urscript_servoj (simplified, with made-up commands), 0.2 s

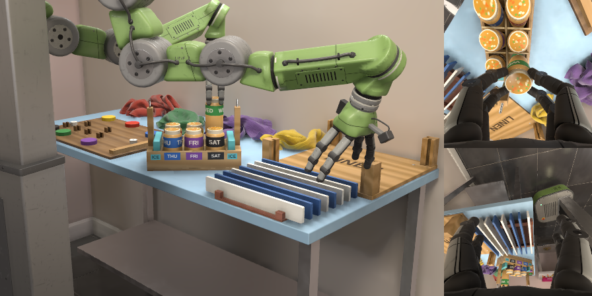R joints 70 15 65 18 130 152 -111, 290 -607 156, 11 33 -94, -95 31 0, 126, tips 18 -74 147, 18 74 147, -18 74 147, -18 -74 147. L joints -28 38 27 46 121 146 5, 586 -67 195, 0 0 -100, 80 60 0, 31, tips 19 23 146, 18 -24 147, -18 -23 147, -18 25 147. Torso joints 771. Base. Camera -831 -1076 532, 79 55 -27, 57 -82 0
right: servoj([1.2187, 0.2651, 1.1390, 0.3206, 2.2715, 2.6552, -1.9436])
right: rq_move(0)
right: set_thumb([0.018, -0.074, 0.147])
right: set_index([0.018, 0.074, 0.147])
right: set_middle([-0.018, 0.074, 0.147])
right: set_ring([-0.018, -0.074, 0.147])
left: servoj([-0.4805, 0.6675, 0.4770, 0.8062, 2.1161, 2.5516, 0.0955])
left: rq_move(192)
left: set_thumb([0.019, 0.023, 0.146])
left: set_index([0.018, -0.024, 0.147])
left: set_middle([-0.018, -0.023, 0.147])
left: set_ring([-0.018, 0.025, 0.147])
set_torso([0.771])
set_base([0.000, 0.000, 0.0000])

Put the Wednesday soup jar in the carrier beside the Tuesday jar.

right: servoj([1.2192, 0.2644, 1.1400, 0.3205, 2.2714, 2.6554, -1.9443])
left: servoj([-0.4790, 0.6615, 0.4774, 0.8149, 2.1243, 2.5514, 0.0971])
left: rq_move(222)
left: set_thumb([0.018, -0.004, 0.133])
left: set_index([0.018, 0.018, 0.124])
left: set_middle([-0.018, 0.017, 0.125])
left: set_ring([-0.018, -0.016, 0.125])
set_base([0.000, 0.000, -0.0003])
